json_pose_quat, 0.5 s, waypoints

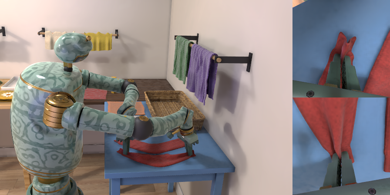R 678 -75 19, 22 9 -97, -34 94 1, 4. L 370 -36 17, 0 0 -100, 59 81 0, 5. Base. Camera 261 -1232 715, 15 93 -33, 99 -15 4
{"right": {"position": [0.678, -0.075, 0.019], "rotation": [0.117, -0.171, 0.978, 0.025], "gripper": 0.004}, "left": {"position": [0.370, -0.036, 0.017], "rotation": [0.000, 0.311, 0.950, -0.002], "gripper": 0.005}, "base": [0.000, 0.000, 0.000]}

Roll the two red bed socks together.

{"right": {"position": [0.677, -0.070, 0.066], "rotation": [0.142, -0.171, 0.975, 0.030], "gripper": 0.001}, "left": {"position": [0.370, -0.032, 0.065], "rotation": [-0.003, 0.311, 0.950, 0.000], "gripper": 0.000}}
